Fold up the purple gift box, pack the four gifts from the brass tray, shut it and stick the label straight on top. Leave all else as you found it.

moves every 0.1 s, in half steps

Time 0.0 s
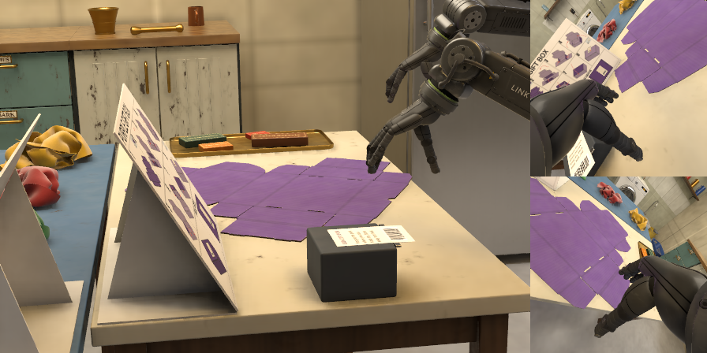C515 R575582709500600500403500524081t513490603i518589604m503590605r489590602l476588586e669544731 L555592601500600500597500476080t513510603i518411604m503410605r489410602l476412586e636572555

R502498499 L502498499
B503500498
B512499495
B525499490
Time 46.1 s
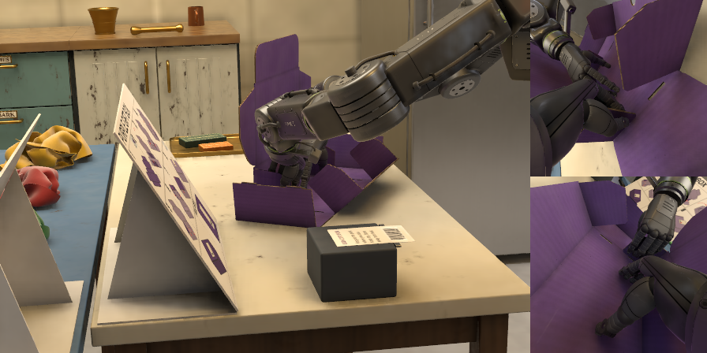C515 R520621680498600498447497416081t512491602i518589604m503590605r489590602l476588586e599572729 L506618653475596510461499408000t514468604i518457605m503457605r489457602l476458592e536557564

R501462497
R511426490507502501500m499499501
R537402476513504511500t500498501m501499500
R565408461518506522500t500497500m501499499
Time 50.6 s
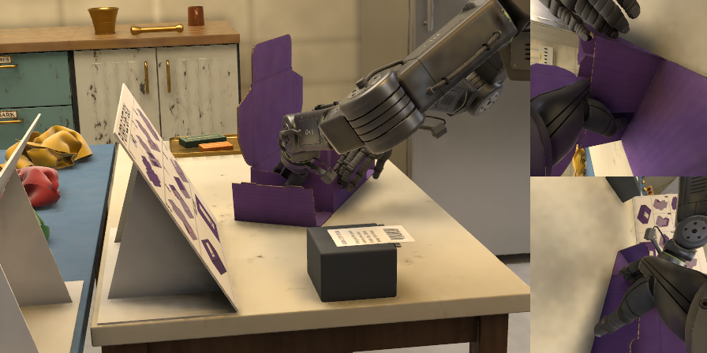C515 R543611656466591525440500420081t513490603i518589604m504590605r493588602l475587586e611581726 L506619653448583521462500407000t512467603i518457605m503457606r489457602l475459592e542560557

Rr491506499l505502499 Ll504504498
hold
Rr490506498
Rr490506498l505499500
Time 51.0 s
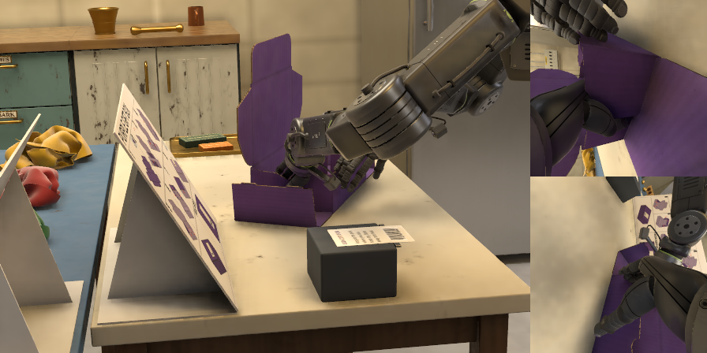C515 R544612656466591525440500420081t513490603i518589604m504590605r492589602l476590584e611581726 L506619653444579523462500408000t512467603i518457605m503457606r489457602l476459592e543561556

Rr489506498
R517494507t499510501i500495501m500494500r496497500l502494504
R553482520499500498500t499516501i500489501m500488500r498490500l501489506e528492533
R570468547495496494500t499515501i500487501m500488500r499489500l500490506
R565454581490488489500t500512500i500489500m500488500r501489500l499493503 Lt504484494m501506497
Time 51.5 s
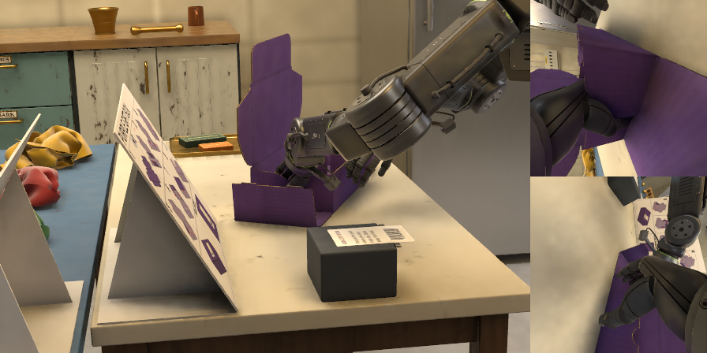C515 R550609659467591524440500420063t512504605i518578606m504579605r489581602l477581589e615580731 L506619653444579523462500408000t512467603i518457605m503457606r489457602l476459592e543562556

R546446609485482485500t500512500i500489500m500488500r501489500l500492503
R533442623484480482500t500511500i500490500m500488500r500489500l500489502
R526442627483482484500t500506500i500489500m500489500r500489500l500488500
R522444628485482488500t500504500i500495500m500495500r500495500
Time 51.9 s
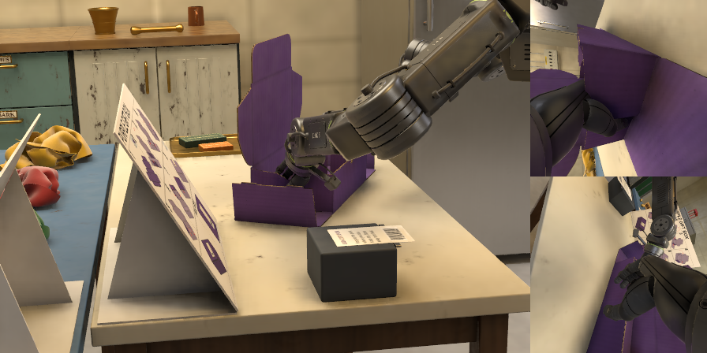C515 R556600678473595513450497414037t512516605i518565606m504565605r489568602l477567594e625563750 L506619653444579523462500408000t512468604i518457605m504457606r489457602l476459592e543562556

R517456631488486495500t500499500i500499500m499500500r500494500
R508472636492490506500t500505499i500497499m500499500l499500499
R503486639496494514500t500501500i500498500m500498500r500498500
R497492641499496519500t500503500i500497500m500499500r500498500
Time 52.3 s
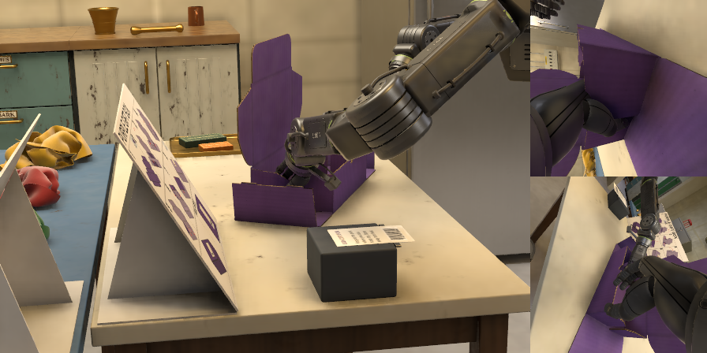C515 R558594700471596505456492410031t512518604i518561605m503563605r489562602l477563592e640546760 L506619653444579523462500408000t512468604i518457605m504457606r489457602l476459592e543562556

R488498637500496521500t501508498i500494499m500497499 Lt505484494i500505498m500506496
R473506629500496521500t500499500i499500500m500499500
R453516617500496521500i500502500
R431526606499496519500
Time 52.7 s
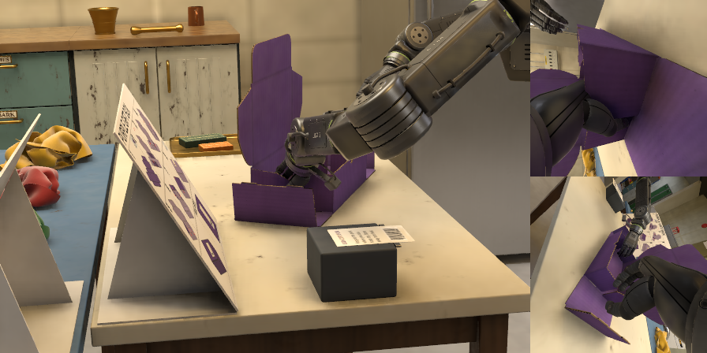C515 R554595723460592503460486409028t513520604i517560605m503561605r489561602l477563592e648539762 L506619653443579523462499408000t512468604i518457605m503457605r489458602l476459592e543562556

R432524581499496516500i500501500
R454516547
R482506516
R496500502501500502500
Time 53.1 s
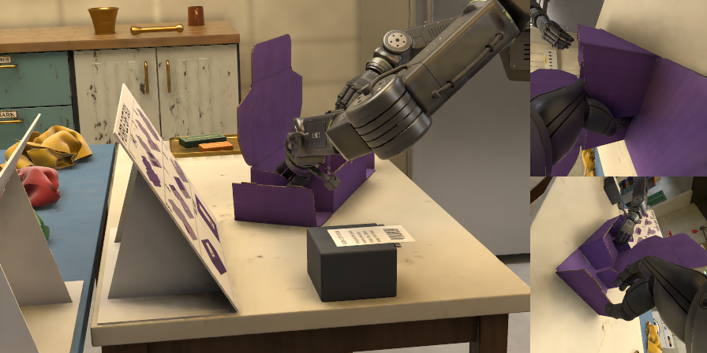C515 R545598733454589502463483409031t512518604i517561605m503561605r489561602l477563592e643545761 L506619653443579523462499408000t512468604i518457605m503458605r489458602l476459592e544562556

hold
hold
R485510497500496500500
R470524495501494502500
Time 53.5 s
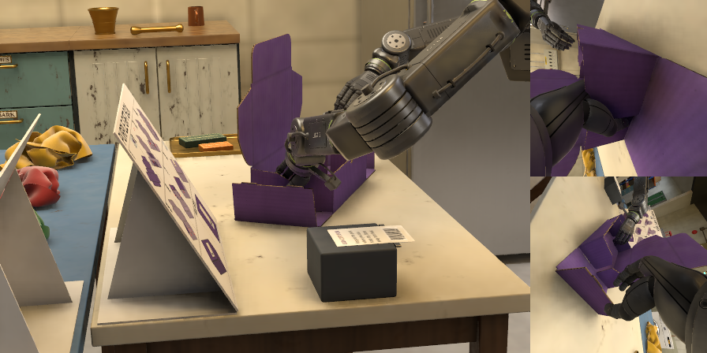C515 R544599733454589501464482409031t512518604i517561605m503561605r489561602l477563592e642545760 L506619653443579523462499408000t512468604i518457605m503457605r489458602l476459592e543562556

R470544491501494502500 Lt506483493l504503499
R480560488
R492568484502498499500e476532485
R497564486e482528487
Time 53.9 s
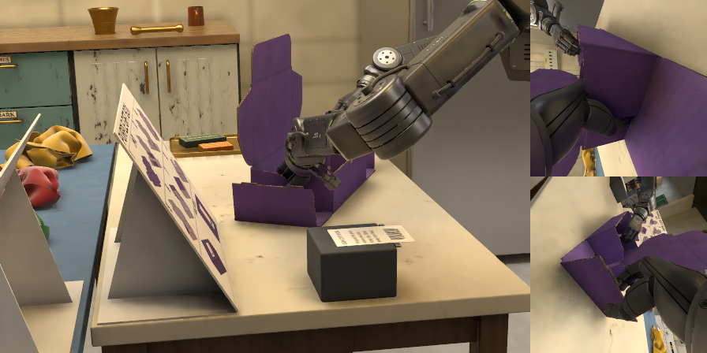C515 R540609732453588501466483408031t512518604i517561605m503561605r489561602l477563592e637552758 L506619653443579523462499408000t513468604i518457605m503457605r489458602l477459592e544562556

R499542489
hold
hold
Rt500502500i500497500m500497500r500497500l500497500
Rt500505500i500495500m500495500r500494500l500494500
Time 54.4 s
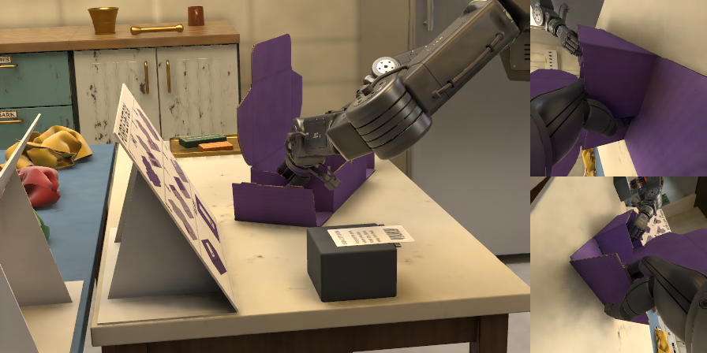C515 R540613731454589501466483408030t512518604i517560605m503561605r489561602l476563592e636554757 L506619653443579523462499408000t513468604i518457605m503457605r489458602l477459592e544562556

Ri500495500 Lt505484494l502503498
Rt500504500i500495500m500495500r500494500l500495500
Rt500504500i500495500m500495500r500494500l500495500
Rt500504500i500495500m500495500r500494500l500495500
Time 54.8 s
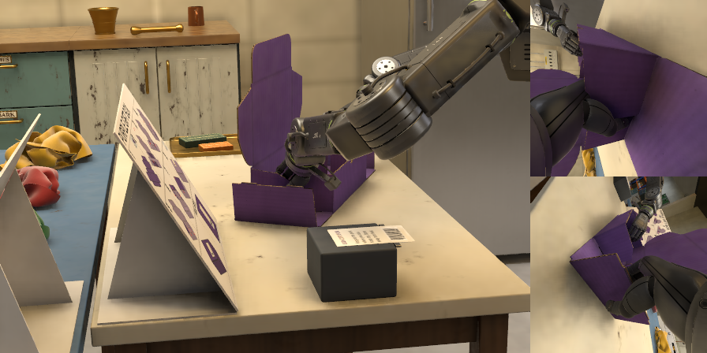C515 R540613731454589501466483408018t512523604i517554605m503554605r489553603l476556592e636554757 L506619653443579523462499408000t513468604i518457605m503457605r489458602l476459592e544562556

Rt500504500i500495500m500495500r500494500l501495500
Rt500504500i500495500m500495500r500494500l501495500
Rt500504500i500495500m500495500r500494500l500495500
Rt500504500i500495500m500495500r500495499l500495500
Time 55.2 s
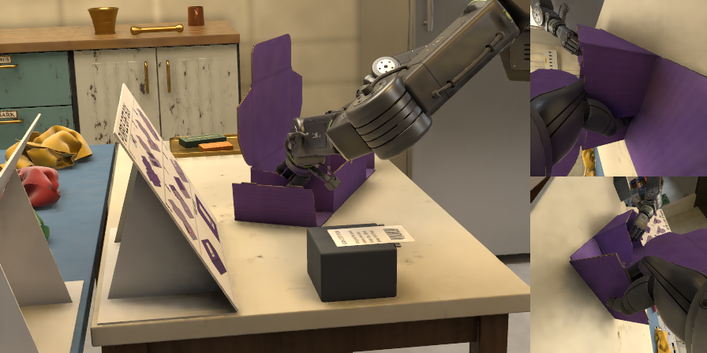C515 R540613731454589501466483408008t513528604i517548606m503548605r489546603l477550592e636554757 L506619653443579523462499408000t513468604i518457605m503457605r489458602l476459592e544562556

Rt500504500i500494500m500495500l500495500
Rt500505500m500495500l500496500
Rt500501500m500499500r500498500l500496500
Rt501511496i500494497m500498498r500495500l500495500
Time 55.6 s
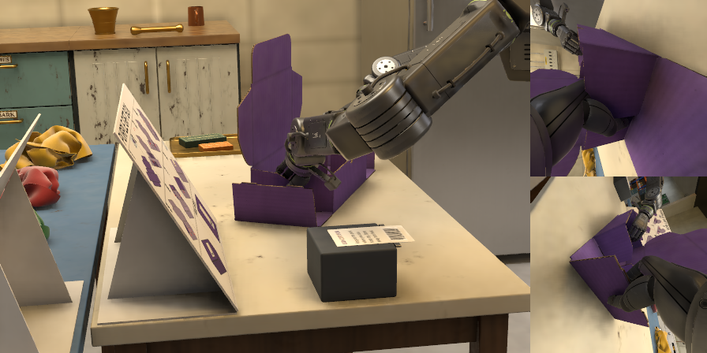C515 R540613731454589501466483408001t513530605i518544606m503544606r489543602l477545592e636554757 L506619653443579523462499408000t513468604i518457605m503457605r489458602l476459592e544562556

Rt503522490i499489494m500495496r500496500
Rt504529485i499486492m501493496r501495498
R501500497m501494497r502494497
Ri499486494l501498499
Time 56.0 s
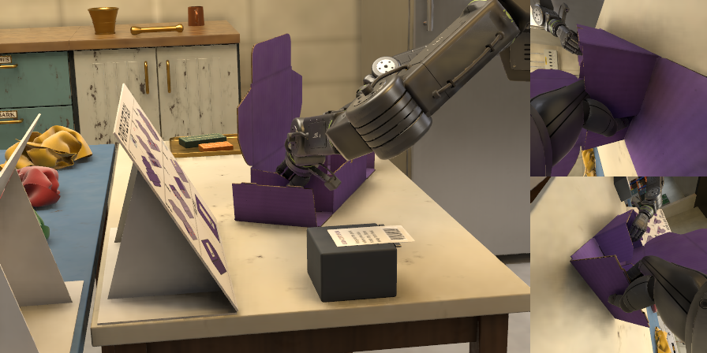C515 R540613731453588501466483407000t513532604i516542604m504542604r489541603l476541592e636554757 L506619653443579523462499408000t513468604i518457605m503457605r489458602l476459592e544562556

hold
Rt503527486
hold
hold
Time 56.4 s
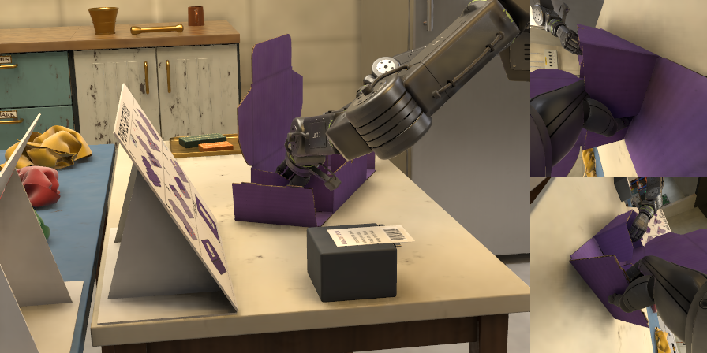C515 R540613731453589501466483407000t513532604i520542605m504542604r489541603l477540591e636554757 L506619653443579523462499408000t513468604i518457605m503457605r489458602l476459592e544562556

R497478490505502497500
R493456483512502496500
R491442473517500493500
R489440465517500493500 Lt506484494i499505498m501506497l501502499
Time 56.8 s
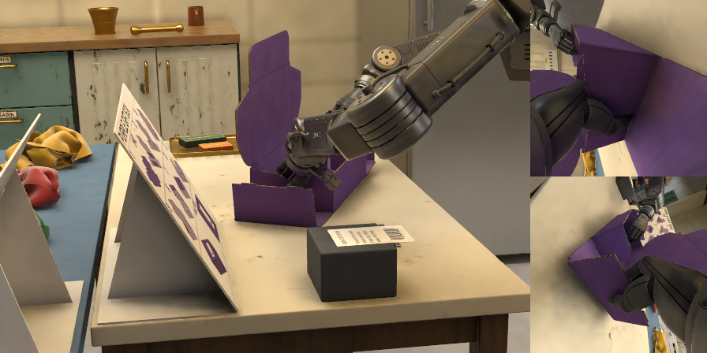C515 R539607729456589507466491407000t513531604i519540605m504542604r489541603l477541592e635550758 L506619653443579523462500408000t513467604i519456605m503457605r489458602l477460591e544562556

R485442458517500493500i497488494m500496498 L503510496
R484446452515500494500
R481452447515500494500i498490495m500497499r501494497l502497499 Li499507497m500507496l500499501
R478458441513500495500t504530485i499491496
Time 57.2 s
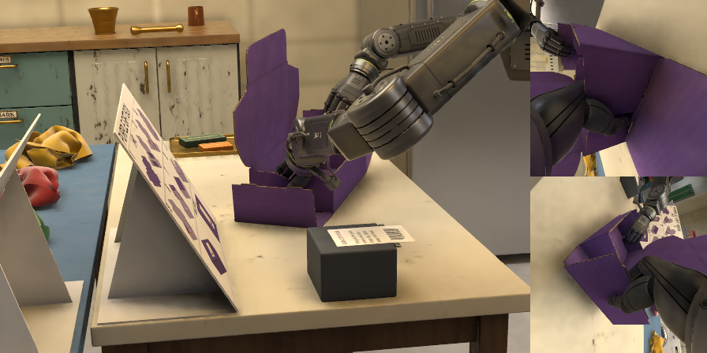C515 R537598722459590516466501406000t512530604i515540604m504541604r489541603l476543593e630547759 L506619653443579523462500407000t514467604i518456605m503458605r489459601l477460591e544562556

R476466438513502495500i500492496m500498499
R475472436512502496500r502493496 Lt504485494m501505497l500501500
R476478433510502497500i502491495e445504486
R478484437506502499500t503523490i501492497r501495497l502497499
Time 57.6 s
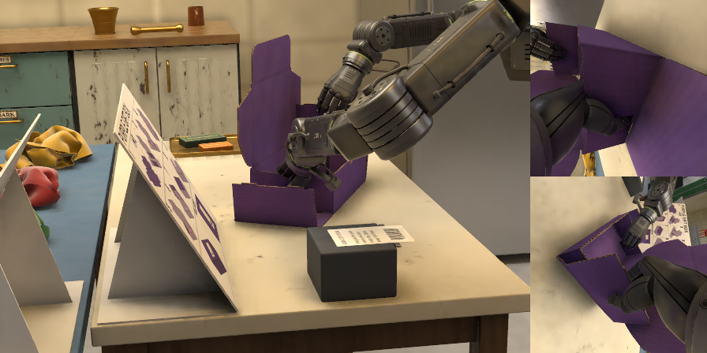C515 R533594712461589523466509406000t513530604i519540604m504542604r490541603l477542592e622547758 L506619653443579523462500407000t514467604i518456605m502458605r489459601l476460592e544562556

R485490454t501508498i500497499m500499500r500498499l500499500
R493494474t499500500i497500500m500501500r499500500l500501500
R499496494t500499500i498502500m500502500r500501500
R504494507496500502500t500502499i499501500m500501500r500499500l500499500
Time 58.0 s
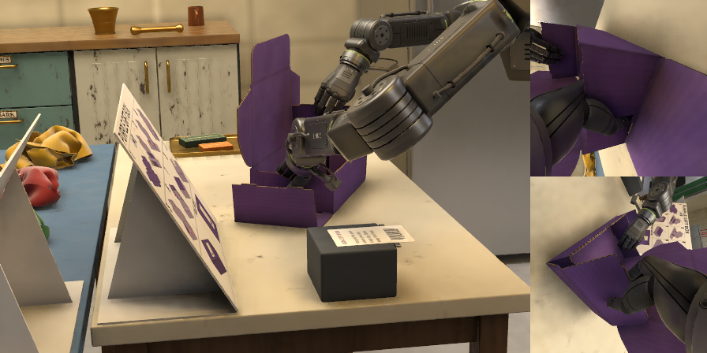C515 R531593708462589524465510407003t512526605i515541604m504543604r489543603l477545593e618548756 L506619653443579523462500407000t514467604i518456605m503458605r489459601l477460592e544562556

R508488519492500502500t500502499i499501500r500501500l499500500
R512478527486500503500t500500499i499504500m500503500r500504500l501500499
R522464551476502501500t500495499i499514501m500511500r500513499l500513498 Lt503485494m501506497
R534454577467504502500t501488499i500517501m500514501r500517500l501523498
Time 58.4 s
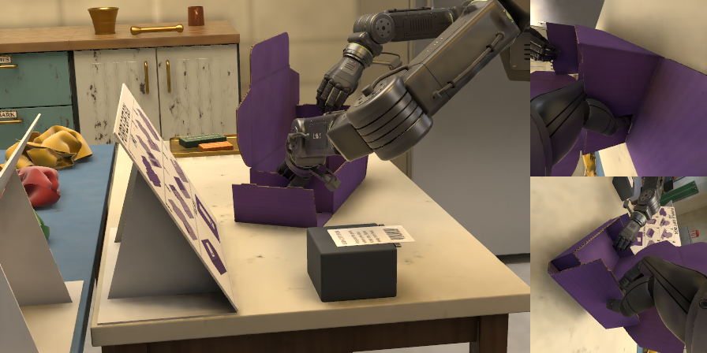C515 R534588713461591515465500406014t512523604i514548605m504550605r489550602l477551592e623546759 L506619653443579523462500407000t514467604i518456605m503458605r489459601l476460592e544562555

R541466600464504501500t501484499i501516501m500515501r500517500
R544488615467502502500t501483500i501518500m500515500r501516500l500519499
R541518621471498501500t500489500i502516500m500516500r501511500l500511500
R537544614475496500500t500495501i502512500r500510499
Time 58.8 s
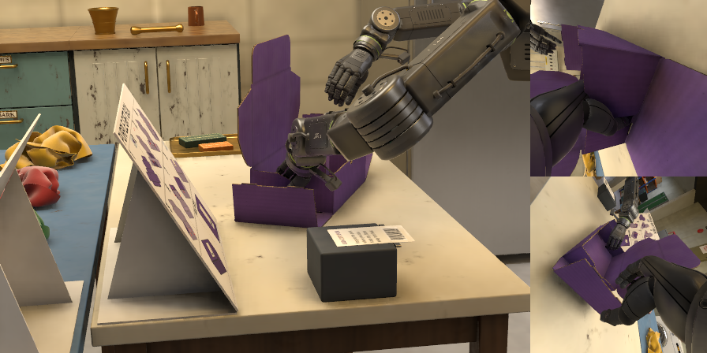C515 R541587732460592498465482408051t513505604i516570605m504569605r490569603l477575591e636542761 L506619653443579523462500407000t514467604i518456605m502458605r489459601l476460592e544562556

R525578577477496499500t500499500l500501500
R512598539480496497500i501502500
R503582510487498498500r500501500e481540485
Re487518493 Lt502485495r501502499l501501499
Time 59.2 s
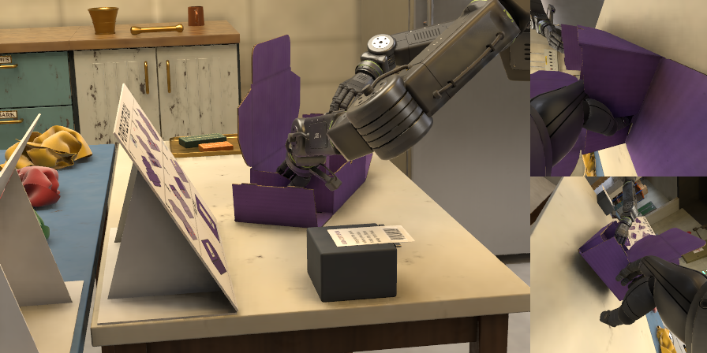C515 R543600739461591487467473410055t513505604i517573605m504573605r489573602l477575592e636549759 L506619653443579523462500407000t514467604i518456605m502458605r489459601l477460592e544562556

hold
hold
R501500497
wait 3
R500498496
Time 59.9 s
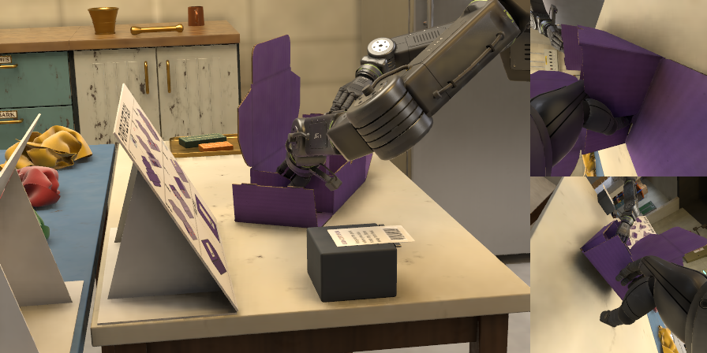C515 R543602739462591487466473410055t513505604i517573605m504573605r489573602l477575592e636549759 L506619653443579523462500407000t513467604i518456605m502458605r490459601l477460592e544562556

hold
hold
hold
R494518485492496497500t500498500i500502500m499503500r500502500l500501500 Lt503482492i499509497m501507496
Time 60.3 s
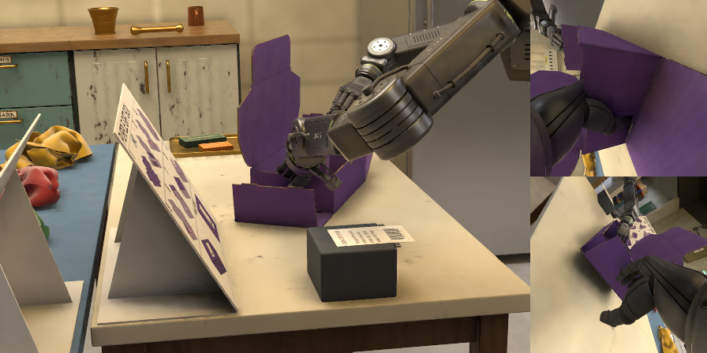C515 R543602739462591486466473410055t513505604i517573605m504573605r489573602l477575592e636549759 L506619653443579523462500407000t513467604i518456605m502458605r490459601l477460592e544562556

R487534466484494495500t500492500i500508500m499508500r500508500l500506498 Lt504472484i498515493m502510494r500503498
R478528446482494496500t500490500i500510500m500510500r500510500l500508497 Lt505469482i498517492m502511494r500504498
R475506432486498498500i500507500
R474488425491500500500 Lt504469482l501502499
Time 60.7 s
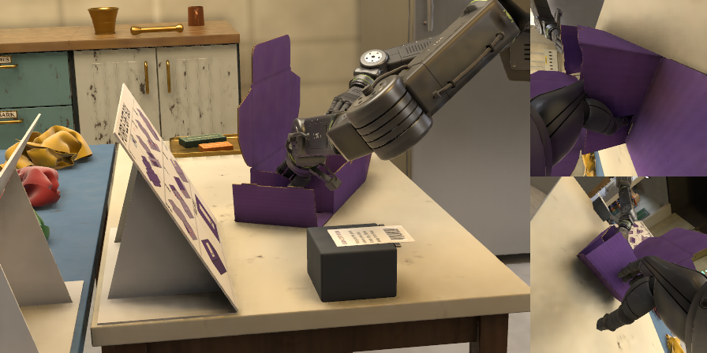C515 R540606730464590477468465412074t513496604i517582606m504583605r489583602l477583589e631554757 L506619653443579523462500407000t514466604i518456605m503458605r489459601l477460592e544562556

R473482424492500502500 Li497518492m502512494
R473484424493500504500i501501500e477510492 Lm501512493
R473488424491500505500t500502501r500499500e475512491
R474494428492500502500t500501501m500499500
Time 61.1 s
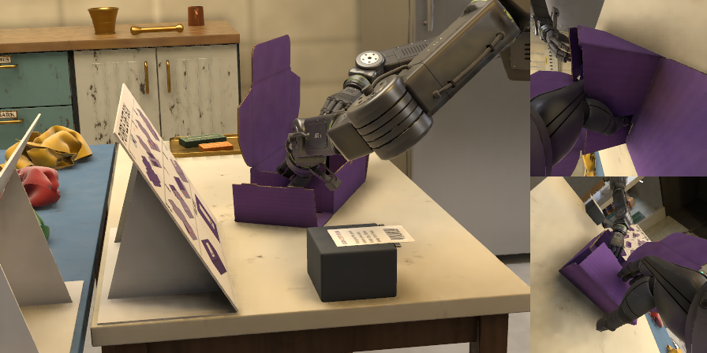C515 R535603717463589473469460414075t513496605i518583606m504583605r489583602l477583588e628556755 L506619653443579523462500408000t514466604i519456606m505458606r489459601l477461591e544562556

R475500432490498498500t500503500i500498500m500498500r500497500l500498501
R476504438490496494500t500504500i500499500m500499500
R477508444493494490500t500513501i500495501m500497500r500496500l500497501
R482510457499494489500t501525500i499488501m500494500l500497501
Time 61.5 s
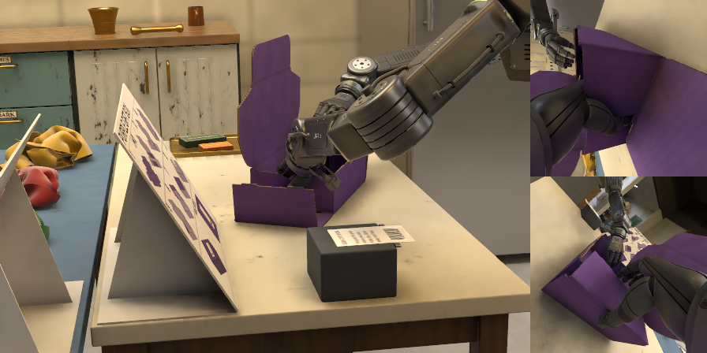C515 R531604707467588467469457415066t513502605i518580606m504581605r489580602l477580590e622559752 L506619653443579523462500407000t514466604i519456606m505458606r489459601l477461591e544562556

R488510468506496490500t502538496i499481501m500490500
R493510479513498491500t502533495i499484500r500499500
R497508486519500492500t502527491i500482496m500487498r500496500l500497501 Li497518491r501504498l502501500
R497508490521500493500t501518493i500485496m500486498r500491500l500492502 Ll500500501
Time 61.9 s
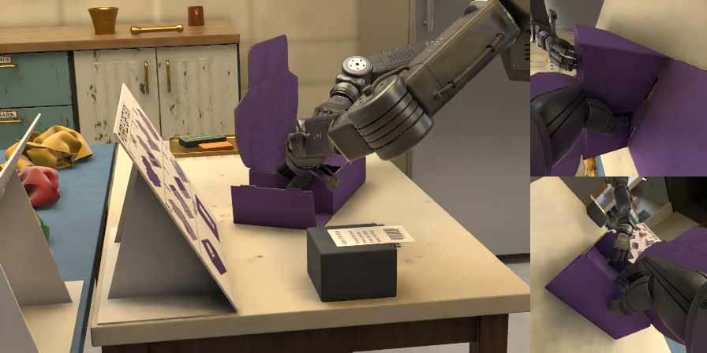C515 R530606704472592472468464412030t513524604i517565606m504570605r489578602l477578590e618558752 L506619653443579523462500407000t514466604i519456606m505459605r490461600l478462591e544562555

R498508492523500497500t500511496i500489498m500489499l499494501
R498510492524502499500t500501500i500501501m500503501r500501500l500501500
R500512491525502500500t500496502i500507502m500512502r500508500l500507498e485478506
R501516493525502500500i500509501m500512501r500509500l501505499
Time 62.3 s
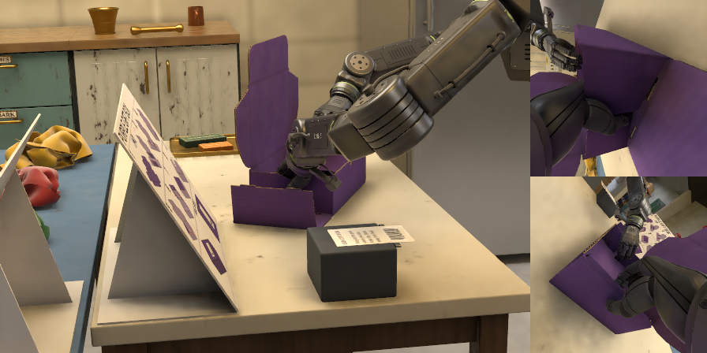C515 R530608704473595486467477409028t513523604i517562606m504566605r489575602l477576591e616555753 L506619653443579523462500407000t514466604i518456606m505459605r490461600l478461592e544562555

R500520496523502501500t500499501i500504501m500505500r500503500l500502499
R503518501522502504500t500501500i500501500m500502500r500501500l500501500 Lt503470483i498519490m500512493r501502499l500500499
R504518503521502505500t500497500i500503500m500504500r500504500l500504498 Lt502476488i498515493m499510494
R504518503519502506500t500495500i500505499r500504500 L502508499t500492497i500505498m500503498r500501500l499500500
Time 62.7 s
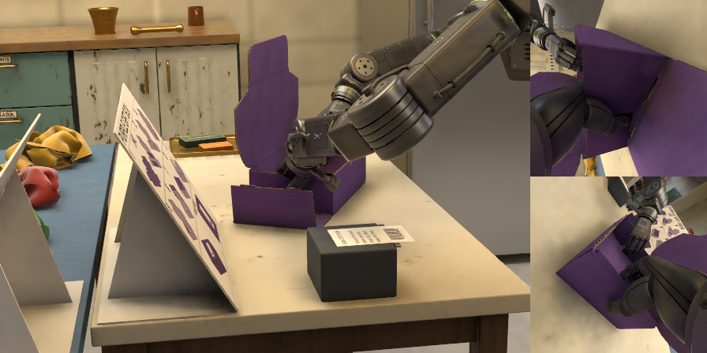C515 R530611704471596500466490407039t513520605i517571606m504574605r489581602l477581590e615553753 L506619653443579523462500407000t515467604i520456606m505459605r490461600l478461591e544562555

R504518503517500507500t499493500i501508499m500496500r500497500l500499501 Lt500501500i499500500m500499500r499500500l500499501
R504516503515500508500i501506499m500491500r500489500l499494502 L502506499i498498500m500498500r499498500l500498501
R505514504514500509500t500504499i501500500m499500500l499493502 L502502499t500501500i499498500m500498500r500497500l500498500
R505512504510500511500t501510498i500496500m500502500l500494501 L502498499t500501500i500497500m500497500r500497500l500497500
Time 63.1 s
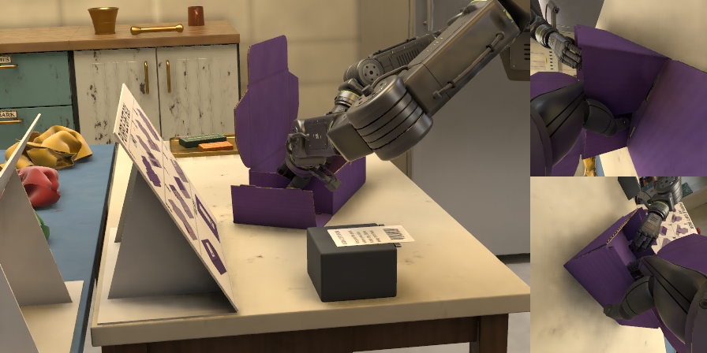C515 R530614704467594508466496406045t513516605i518577605m503571606r489573602l477575591e615552753 L506620653443579523462500407001t514469604i518454606m505457605r489459600l478460592e544562555

R505512506508500511500 L502496499t500505500i500493500m500492500r500492500l500494500
R505512506506500511500t500506499 Lt499510500i499490499m500489500r500491500l499487501
R504514507506500511500i500497500m500499500r500499500 Lt499511500i499493500m499491500r500491501l499486500
R502514508503500510500t500502500i500496500l500499500 Lt499510500i499496500r500492502l500490500
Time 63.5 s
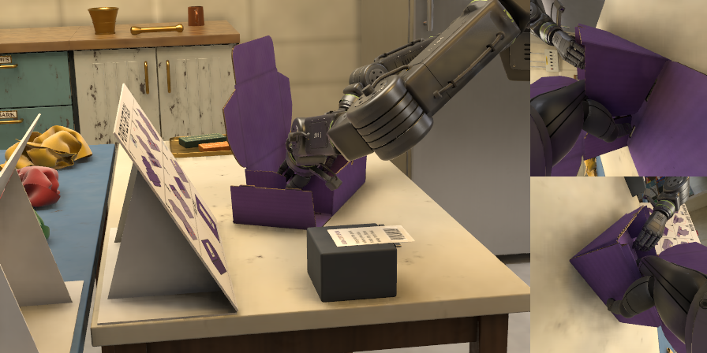C515 R531616705460591512466497406036t513526603i517575605m503574605r489571602l477572592e617553754 L506619653443579523462500407021t513479604i518445606m504446605r490449601l477446592e544562555

R500514509503502510500m500498500 L501500502t499503500i500499500m499498500l500495499
R500508509503502510500t500502500r500498500l500499500 Ll500497500
R500506509502502508500i500496501m500498500l500499500 Lt500498500r500498500
R500502509500500509500t500502499i500495500m500498499l500499500 Lt500498500r500499500l500499500
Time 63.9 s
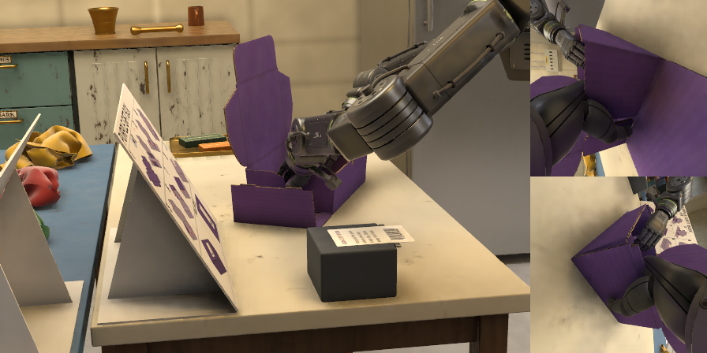C515 R531617707456589513466496406034t513527603i517575605m503573605r489569602l477570592e619554754 L506619653443579523462500407023t512480604i518444605m504445605r489444602l477442592e544562555

R500502509t500503499i500494500m500497499r500499500l500499500 Lt500498500
R500502509501500506500t500504499 Lt500498500
R499502507501500506500t500506499i500494500
R500502504502500504500t500507498i500493500m500497500r500499500l500499500
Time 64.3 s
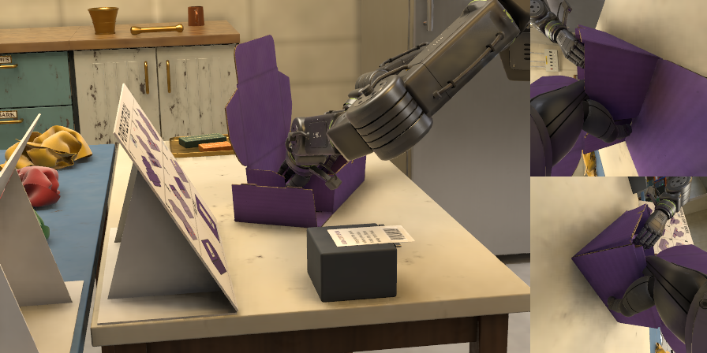C515 R530617708452587513466495406031t513528603i517573605m503571605r489568602l477570592e620554754 L506619653443579523462500407021t513479604i518444605m504445605r489444602l477442592e544562555

R501506502t501508498i500492500
R500508500503500501500t501508497i500491500m500496500
R500508500503500501500t501510497i500491500r500499500 Lt500499501
Rt501511497i500491500m500496500l500499500
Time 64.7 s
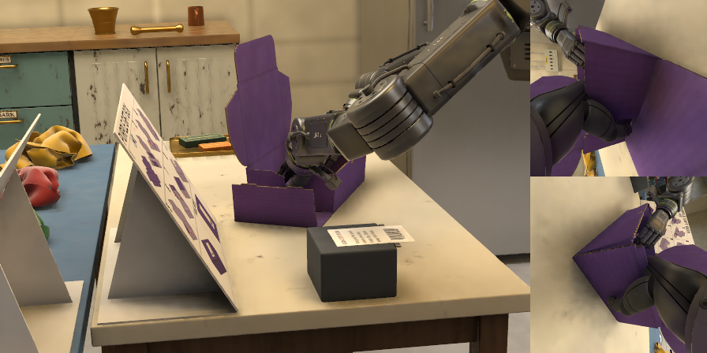C515 R530617708452587514466496406028t513529603i518571605m503569605r489567602l477569592e620554754 L506619653443579523462500407021t513478605i518444605m504445605r489444602l477442592e544562555

Rt501512496i499491500r500499500
Rt501514495i499490499m500496500r500499500
Rt502515494i499490499r500498500l500499500
Rt502516494i500489499m500496499 Lt500500499
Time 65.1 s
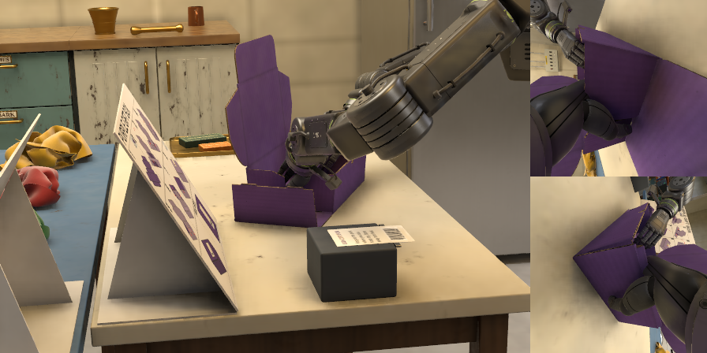C515 R530617708453587514466497406026t513530603i517569605m503568605r489566602l477568592e620554754 L506619653443579523462500407021t513478605i518444605m504445605r489444602l477442592e544562556

Rt502517493i500489499m500495499l500499500
Rt503518493i499488499
R500510500501500502500t503519491m500495499l499499500
R500514500t503520491i499487498m500495499r500499500
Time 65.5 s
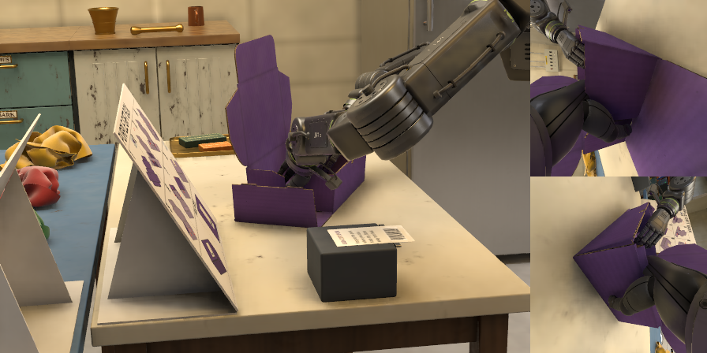C515 R530617708453587515465497406024t513531603i517568605m503567605r489565602l477567592e620554754 L506619653443579523462500407021t513478604i518444605m504445605r489444602l477442592e544562556

R502518499503500501500t503518492i500489498l500499500
R501524497504498500500t503516494i500490499
R499528498508498498500t502515494
R501532497511498499500t502514495i500492499
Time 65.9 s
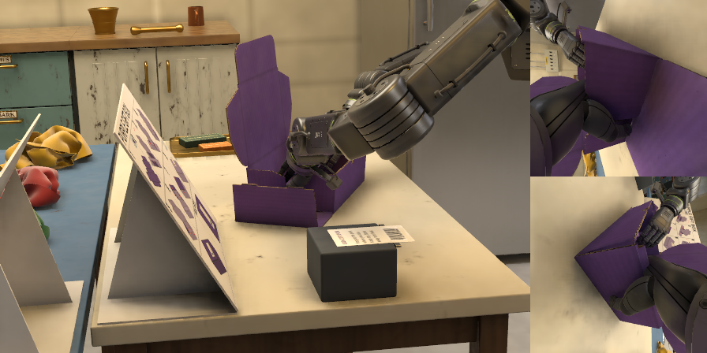C515 R530618708454587517465500406022t512531602i518566605m503565605r489565602l477566592e619555754 L506619653443579523462500407021t513478604i518444605m504445605r489444602l477442592e544562556

R499534498511498499500t502513495m500498500
Rt503512496i500495499
hold
hold
